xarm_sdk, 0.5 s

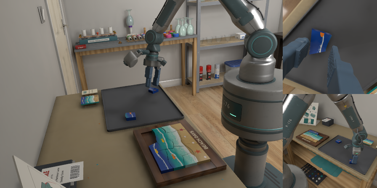R 494 -250 48, 22 9 -97, 89 40 23, 40. Base. Camera 856 878 515, -25 -88 -40, -95 30 -8
arm.set_servo_cartesian([493.7, -250.5, 48.0, 166.5, 0.5, 114.3])
arm.set_gripper_position(379)
base.move(0.0, 0.0, 0.0)

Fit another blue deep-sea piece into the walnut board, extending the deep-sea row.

arm.set_servo_cartesian([494.2, -252.8, 30.8, 166.5, 0.5, 114.3])
